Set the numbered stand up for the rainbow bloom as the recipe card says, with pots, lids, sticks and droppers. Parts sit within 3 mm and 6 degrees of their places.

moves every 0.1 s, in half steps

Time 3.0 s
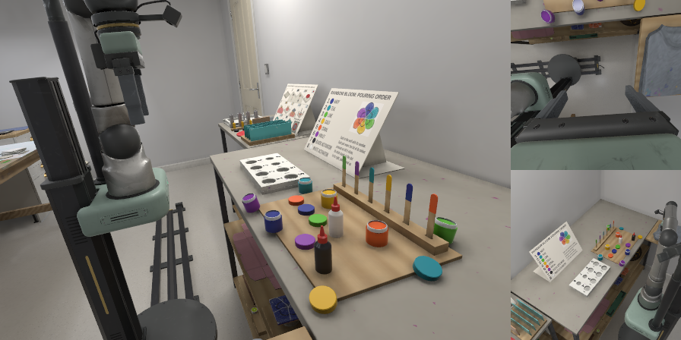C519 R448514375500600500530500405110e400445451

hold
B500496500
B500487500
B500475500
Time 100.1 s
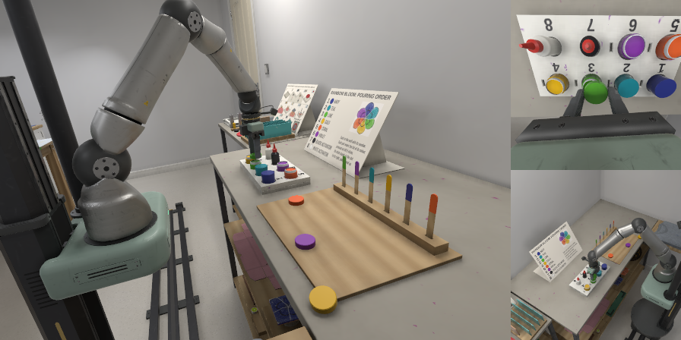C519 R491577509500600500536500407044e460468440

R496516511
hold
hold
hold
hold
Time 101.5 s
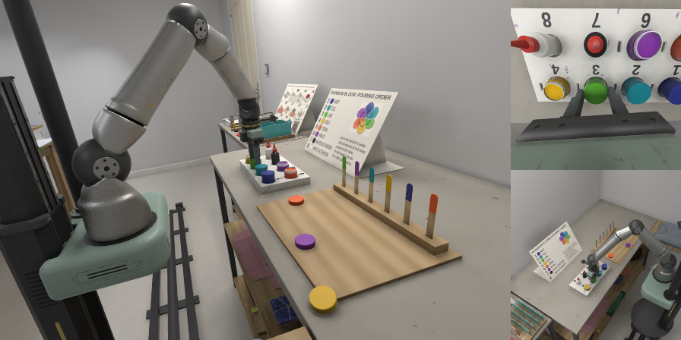C519 R490582510500600500536500407044e461470443

hold
hold
hold
R500494497
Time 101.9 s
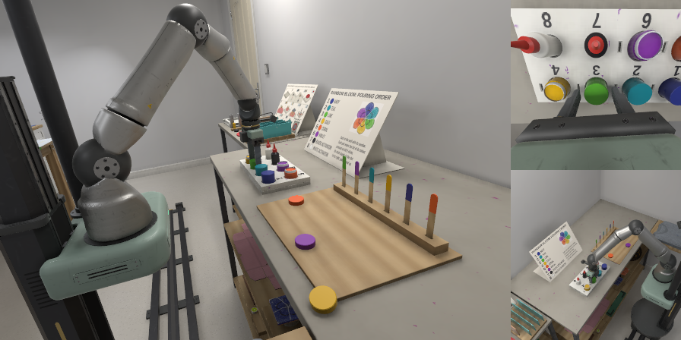C519 R490583510500600500536500407058e461470443

R502468493
R503442482500500500504
R508438451502498499500
R514452420502496499500
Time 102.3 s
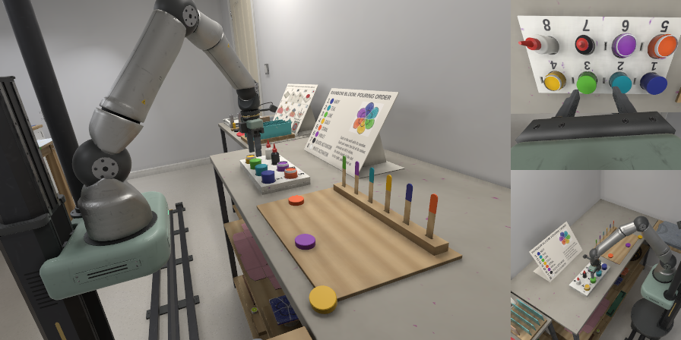C519 R492572502501600501537501407062e458464436

R517476402502496499500
R517496396503498497500
R518506394503498497500
R518508391502496499500
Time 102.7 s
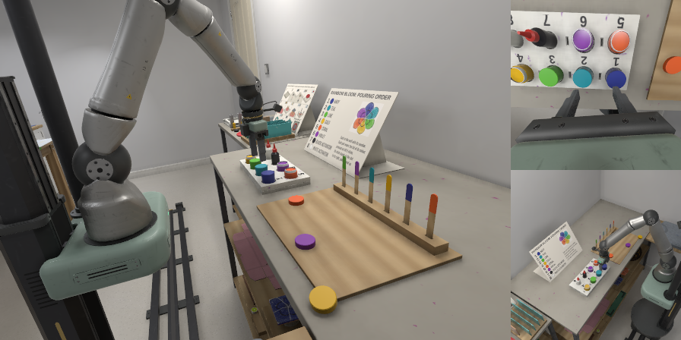C519 R495571479502600503539502408062e452456422

R519508392500496497500
R519508392502498496500
R518508394503498497500
R519510392502496499500
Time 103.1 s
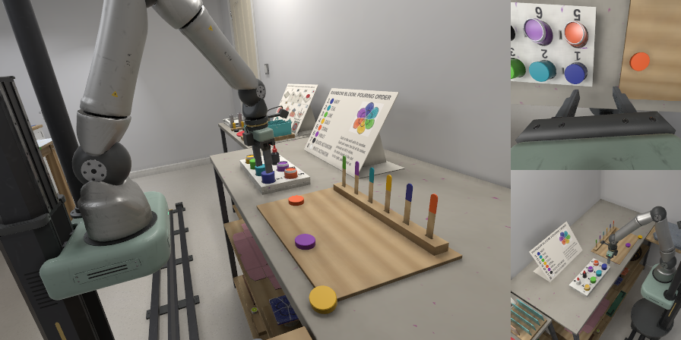C519 R499573455504600505541503409062e447452411

R519510392502496499500
R518508394503498497500
R518508394502498496500e488494455
R518508394500496497500
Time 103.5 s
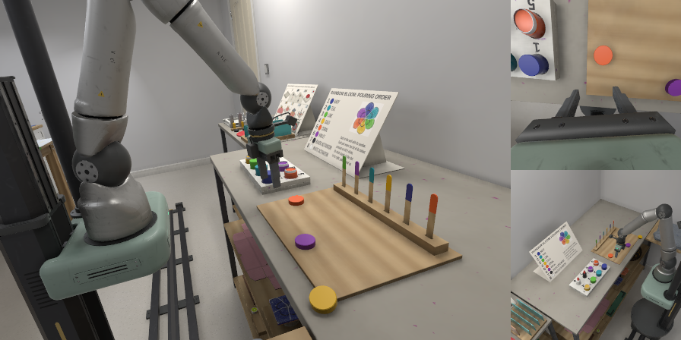C519 R503574432507600507543504410062e443450402

R519508392502496499500
R518508394503498497500
R519510392502498496500
R518510394502496496500
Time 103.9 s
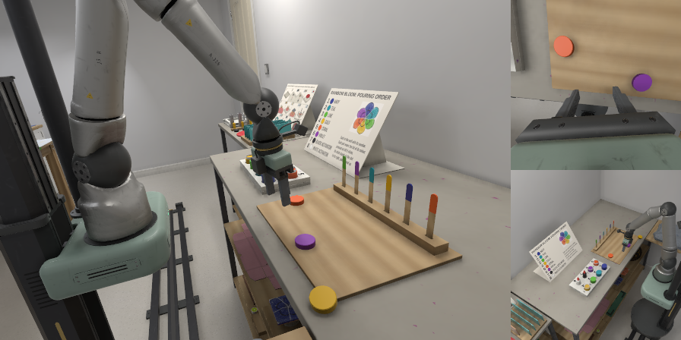C519 R506576408508599510546505411062e443450393

R518508394
R519508392502498496500
R519510392502496496500
R519508392
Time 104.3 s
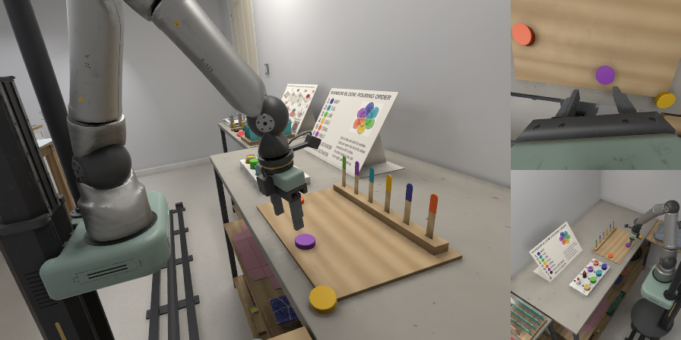C519 R510578384511599512548505412062e444452382

R518508394502498499500
R518508394502496496500
R519508392502496496500
R519510395503498497500e503528435
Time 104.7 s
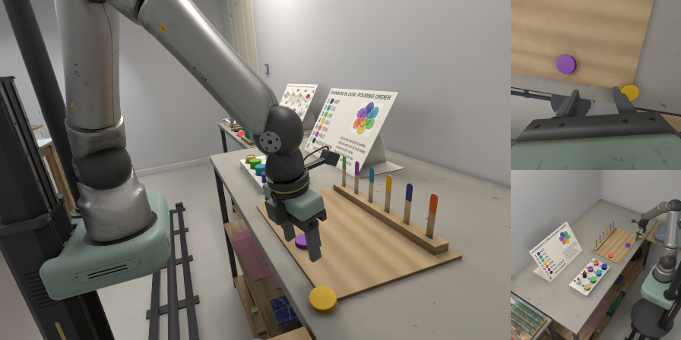C519 R514580361512598514550506414062e445456369

R517512402502498496500e503530435
R514512415500498497500
R512514440500498497500
R510516463
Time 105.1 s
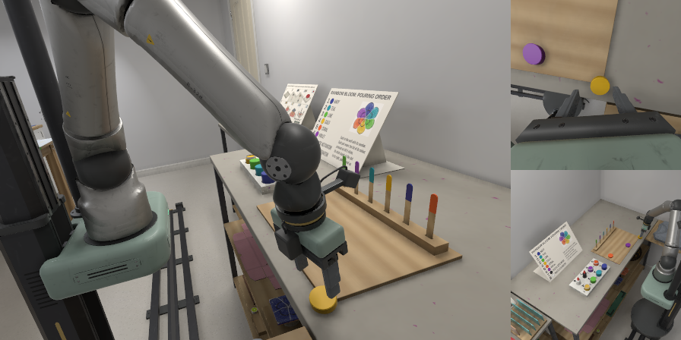C519 R516583344514598515552506415062e446463357

R506510482
R502504496
hold
R500500500
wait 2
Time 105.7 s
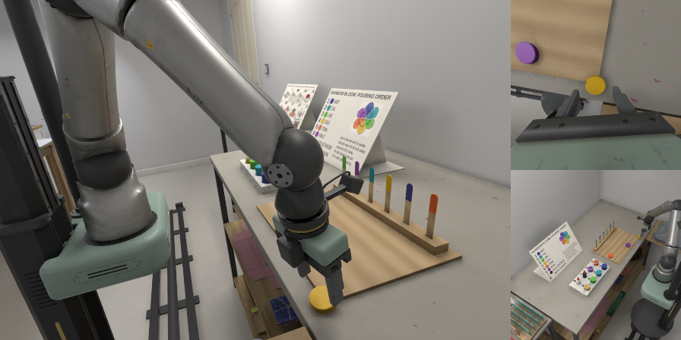C519 R517584343514598515552505415062e447464355

R503520503
R506538508
R505540509
R502528506
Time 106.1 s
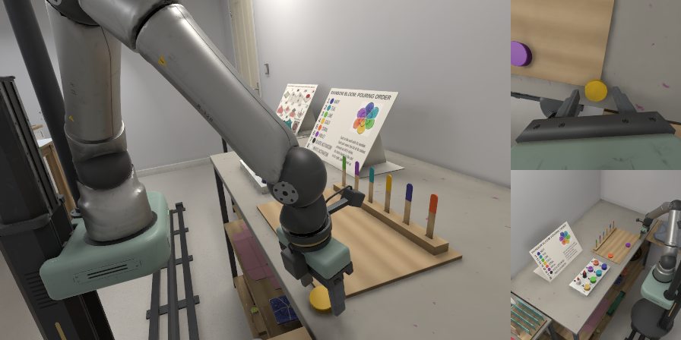C519 R518591344514598515552506415062e450467354

R503518503
R501510502
R500504500
hold
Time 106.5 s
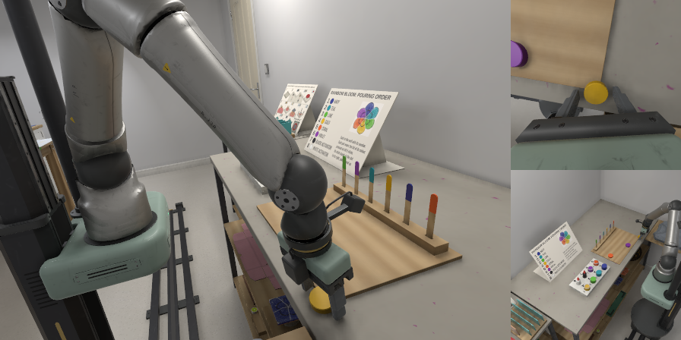C519 R518593344514598515552505415062e452468353

R500500500500500500468
hold
hold
hold
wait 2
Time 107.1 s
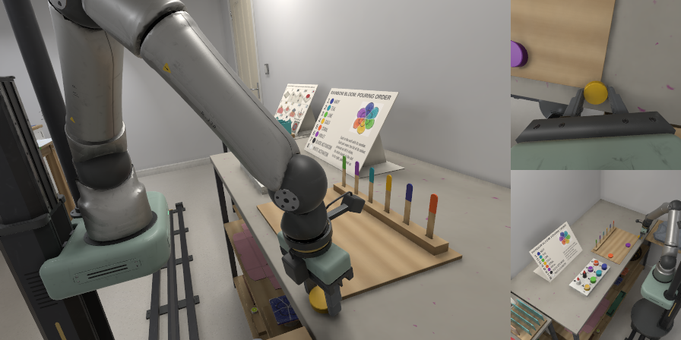C519 R518593344514598515552505415044e451468353

R497480518
R492460541498500501500
R487462568497502503500
R482478591
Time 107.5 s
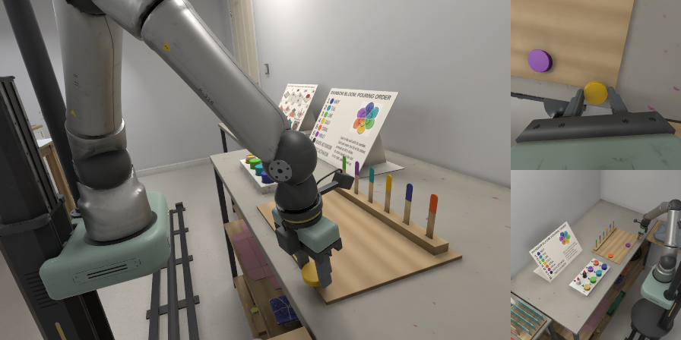C519 R516586356514598514551505414044e449462360

R481486602500502503500
R480488603498504504500
R480490603
R480490603500502503500
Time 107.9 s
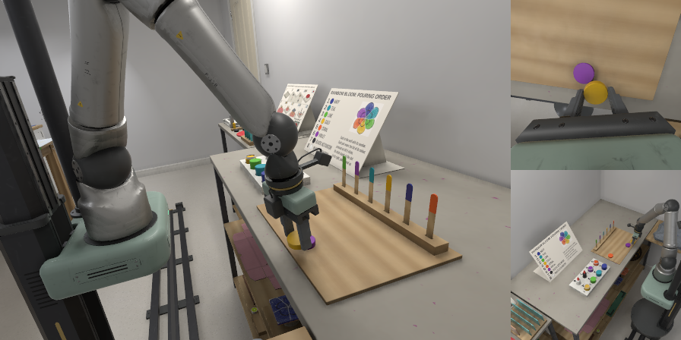C519 R512584379512599512549505413044e448456374

R480490600498502504500
R480490603498502504500
R478490605498502504500
R480490603498504501500
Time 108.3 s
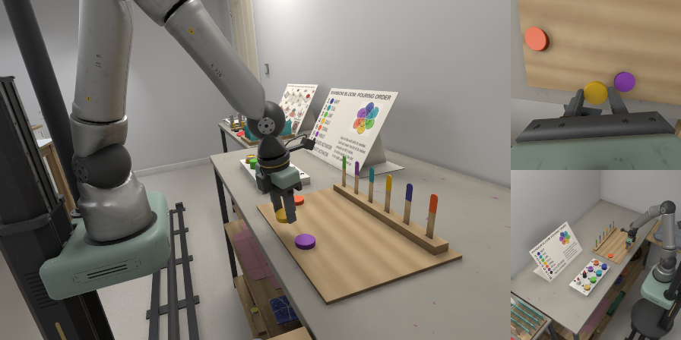C519 R508582401509599510547504412044e447452387

R481490602498504501500
R480490603498502504500
R480492603498502504500
R481492605
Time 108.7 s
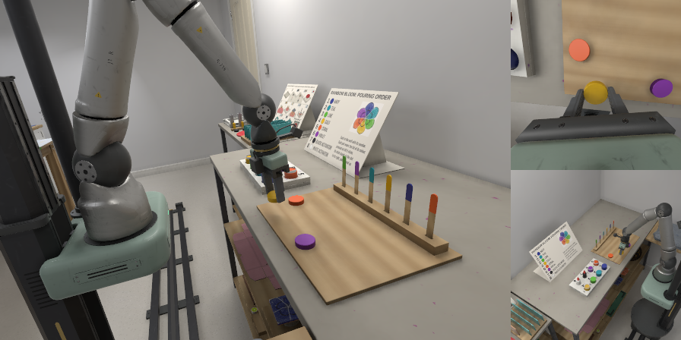C519 R504580424508599508545504411044e446451398

R480490603500502503500
R481490602498504504500
R481490602
R480490603498502501500
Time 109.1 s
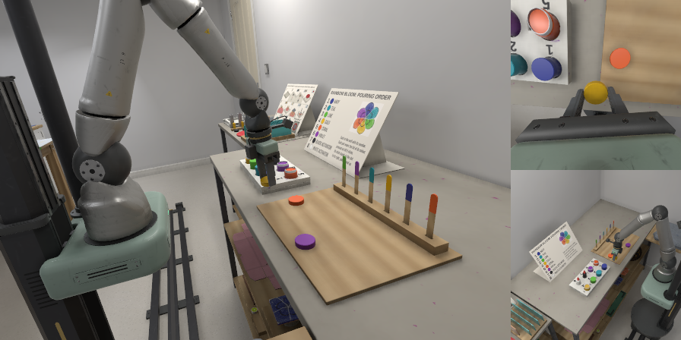C519 R500577447506600507543503410044e446451408

R480490603497502503500
R480490603e514512538
R480490603500502503500
R480490603500504503500
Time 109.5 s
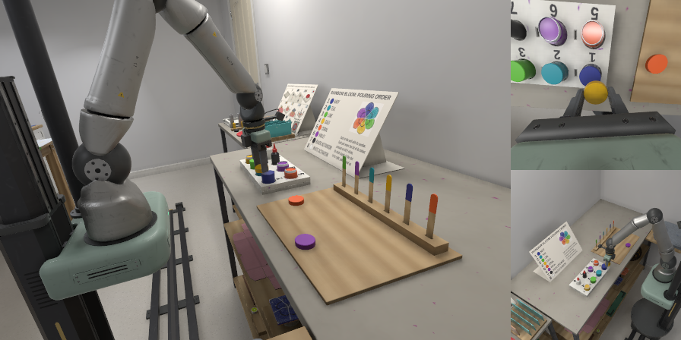C519 R496575470504600505541503409044e449453417

R480492603497504503500
R481490602497502503500
R480490603498502501500
R480490603500502503500
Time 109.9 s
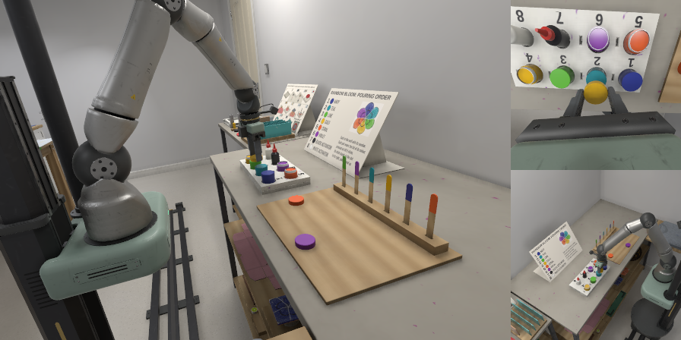C519 R491573493503600502539501408044e452458429

R480490603498502504500
R480492603497504503500
R480494603
R480498600498502501500
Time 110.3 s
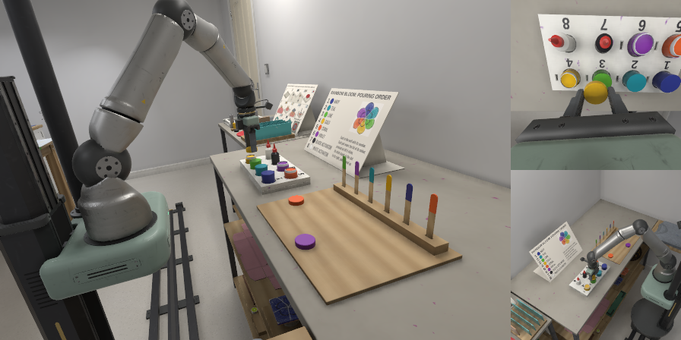C519 R487571516501600500537500407044e454465443

R483514588
R487530571498502501500
R492536543
R497532518
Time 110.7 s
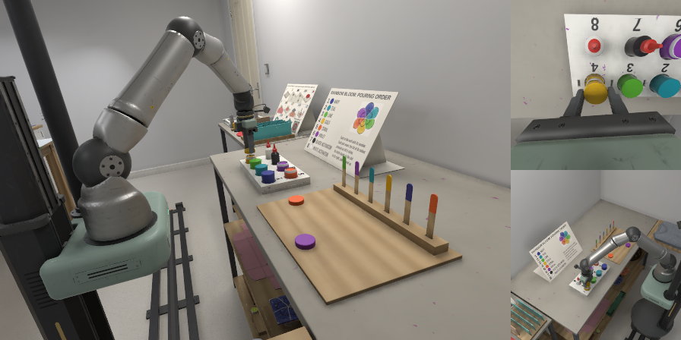C519 R485577529500600499536499407044e456475455

R498518504
R501506502
R502502499
hold
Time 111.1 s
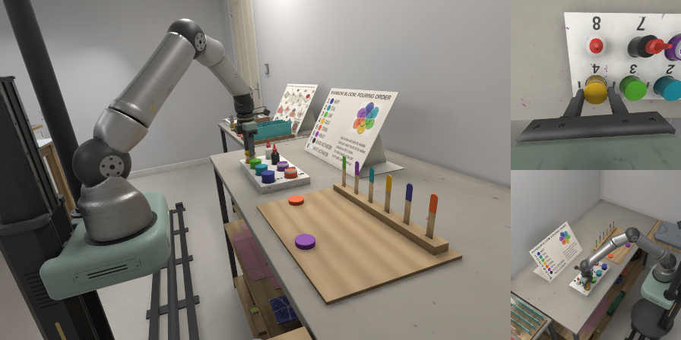C519 R485579529500600499536500407044e457476456

hold
hold
R500510500
R500520500
R500526500
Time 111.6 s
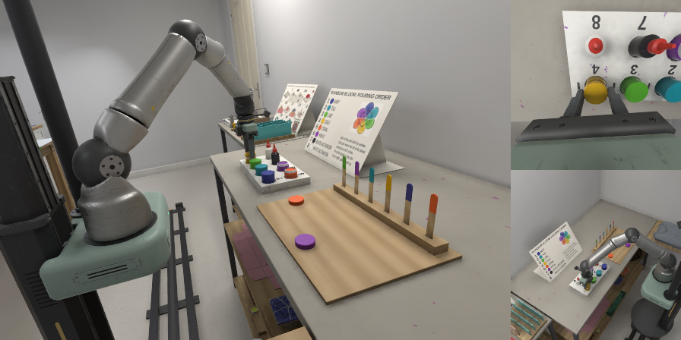C519 R485581529500600499536500407044e457477456

R499522498
R499514498
hold
R500512500501500502500
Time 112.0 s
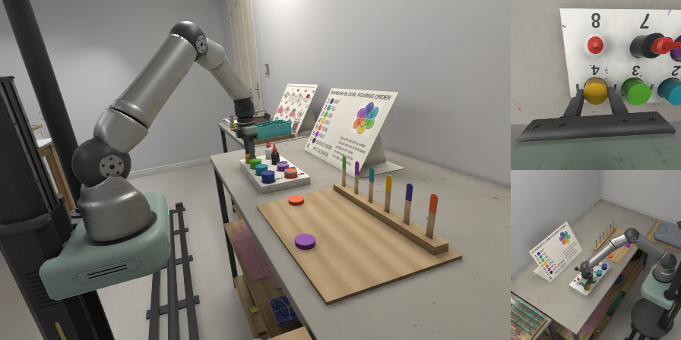C519 R485583529500600499536499407044e457477457

hold
R500510500
R500506500
R500502500500500500514
R500500500
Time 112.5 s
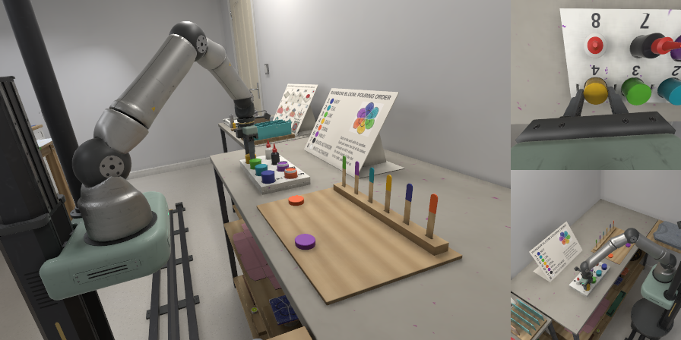C519 R485583529500600500536500407055e457477457

hold
hold
R500496500
R500472497e503490485
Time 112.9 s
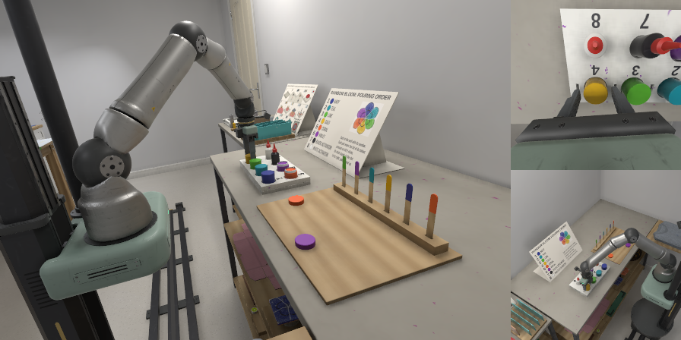C519 R485582529500600500536500407058e457477457

R505448488500500500504e498476473
R516442460
R526452434
R533472415
